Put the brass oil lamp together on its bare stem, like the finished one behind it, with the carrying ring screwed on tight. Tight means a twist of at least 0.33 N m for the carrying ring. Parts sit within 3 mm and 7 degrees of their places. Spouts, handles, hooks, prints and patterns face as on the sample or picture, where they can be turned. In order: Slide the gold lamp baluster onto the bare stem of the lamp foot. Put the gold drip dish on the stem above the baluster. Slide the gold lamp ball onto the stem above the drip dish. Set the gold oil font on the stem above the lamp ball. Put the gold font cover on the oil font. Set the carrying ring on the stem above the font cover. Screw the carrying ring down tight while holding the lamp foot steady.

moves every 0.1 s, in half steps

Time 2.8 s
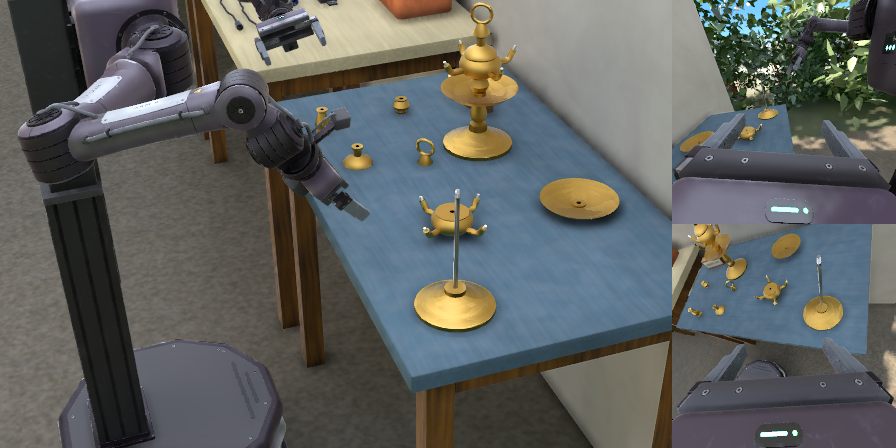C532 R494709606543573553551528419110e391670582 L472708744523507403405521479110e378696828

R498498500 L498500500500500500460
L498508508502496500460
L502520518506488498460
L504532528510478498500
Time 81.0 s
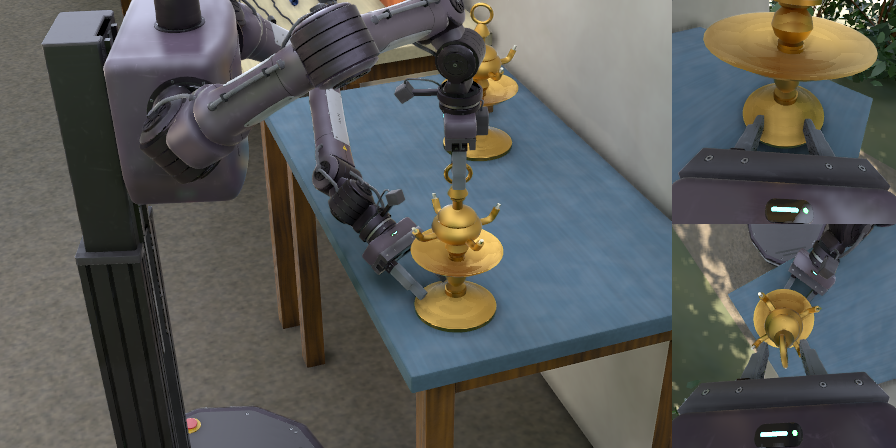C532 R541711613500600500507500600047e493626557 L533770621565549442433501426056e484711734

hold
hold
hold
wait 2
R498500498500472500500
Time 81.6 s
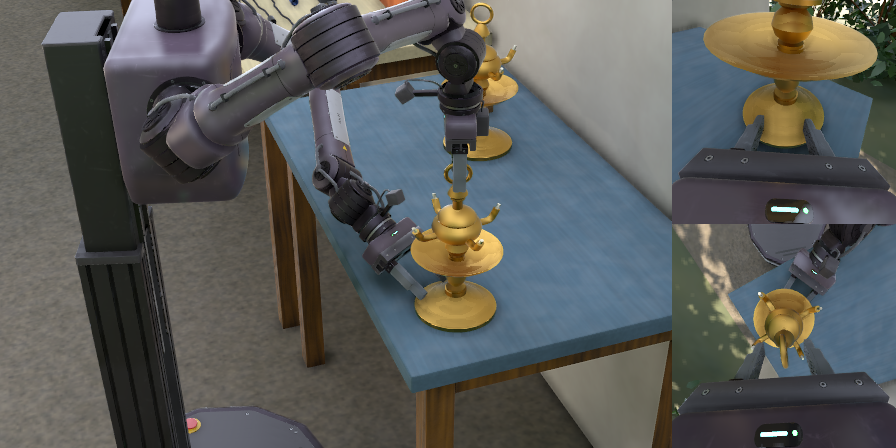C532 R541711613500600500507500600056e493626557 L533770621565549442433501426056e484711734

R498500498500444500500
R500498500500420500500e492484512
R500498500500402500500
R498500498500394500500e488478514
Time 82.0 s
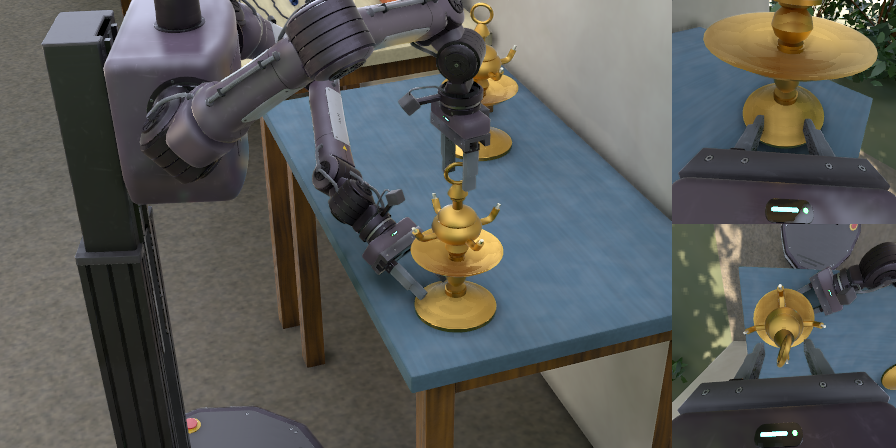C532 R541711613500600500451500587056e491623559 L533770621565549442433501426056e484711734

R498500498500394500500
R500498498500394500500
R500500498500394500500
R498500498500392500500e496492508
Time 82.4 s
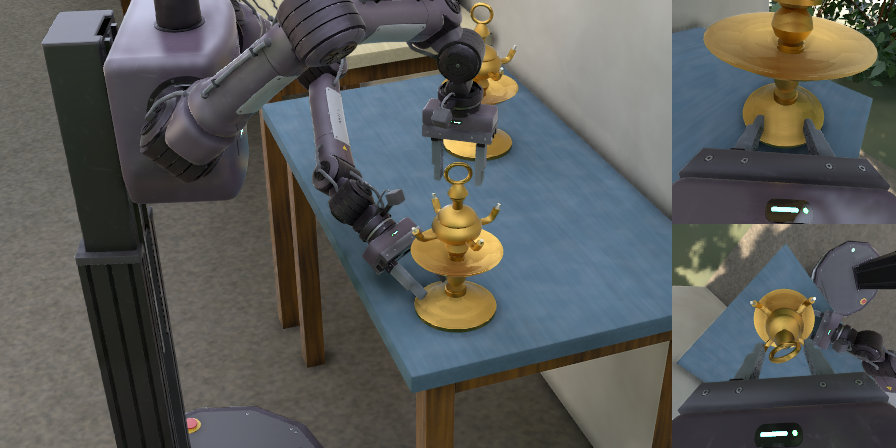C532 R541711613500600500403500525056e489619561 L533770621565549442433501426056e484711734

R498500498500392500500e502502502
R500500498500394500500
R500500498500394500500e502502502
R498498500500394500500e506506498
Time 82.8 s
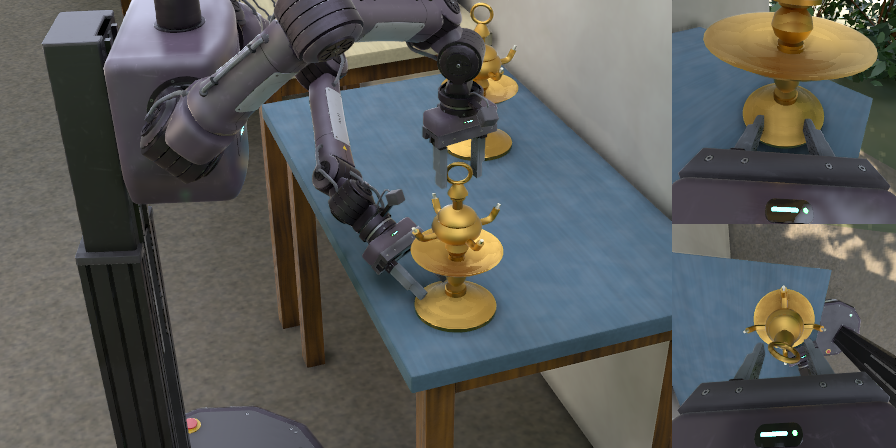C532 R541711613500600500416500446056e488619562 L533770621565549442433501426056e484711734

R500500498500394500500
R500500498500394500500e500500502
R498500498500394500500
R498500498500394500500e504504498
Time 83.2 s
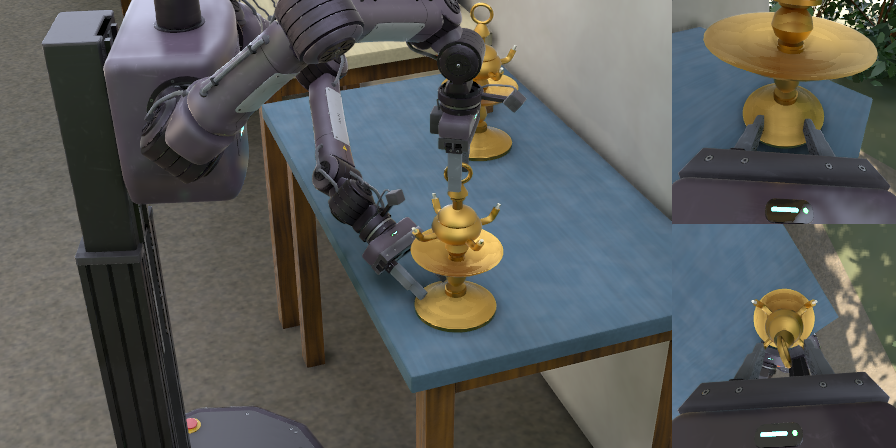C532 R541711613500600500481500402056e488618562 L533770621565549442433501426056e484711734

R498498498500392500500
R500500498500392500500e504502500
R500500498500394500500e506506498
R500500498500394500500e502504500
